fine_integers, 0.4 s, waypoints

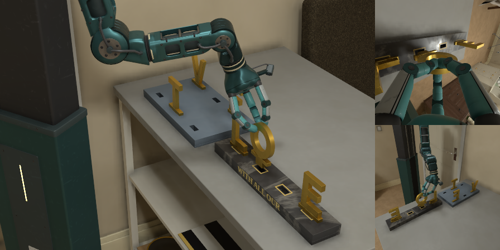R 253 -393 146, -27 -59 -76, -80 -30 52, 4, tips 0 -5 152, 5 3 153, -17 10 151. Base. Camera -932 -859 895, 75 42 -51, 49 -87 -1
25261,-39293,14560,20887,-12526,934,380,0,-521,15243,526,303,15278,-1673,966,15121,0,0,0

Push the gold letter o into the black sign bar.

25162,-39183,13398,20894,-12404,1122,4313,0,2768,12657,-3396,-1951,11123,1986,-1110,12046,2,0,3
